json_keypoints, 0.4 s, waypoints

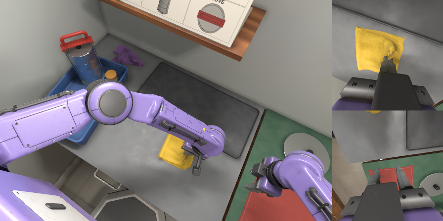R 455 -288 152, -1 8 -100, 100 9 0, 46. L 456 -66 27, -3 22 -97, 15 -96 -23, 2. Base. Camera 219 -79 798, 40 22 -89, 55 -84 4
{"right": {"points": [455.6, -298.5, 271.3, 422.0, -291.4, 151.7, 487.7, -285.4, 151.8]}, "left": {"points": [459.8, -92.7, 143.7, 457.4, -76.6, 24.3, 454.1, -55.2, 29.4]}, "base": [0.0, 0.0, 0.000]}

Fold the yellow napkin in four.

{"right": {"points": [455.6, -298.5, 271.3, 421.9, -291.4, 151.7, 487.6, -285.3, 151.8]}, "left": {"points": [460.0, -93.9, 141.4, 457.6, -77.6, 22.1, 454.6, -58.3, 26.5]}}
